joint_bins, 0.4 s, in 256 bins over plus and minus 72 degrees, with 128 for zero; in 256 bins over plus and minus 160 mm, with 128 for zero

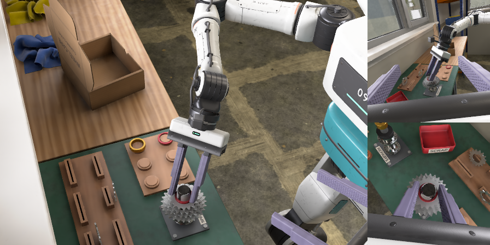R joints 90 49 -92 115 71 -57 -148, 520 -98 110, 44 37 -82, 65 -76 1, 42. L joints 16 50 14 130 -66 64 -29, 398 145 329, 35 -93 -14, -94 -35 -4, 128. Torso joints 311. Camera 819 542 1099, -29 -62 -73, -91 42 0

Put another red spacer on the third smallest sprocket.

129 128 129 128 130 127 128 104 128 128 128 128 128 128 128 255 128
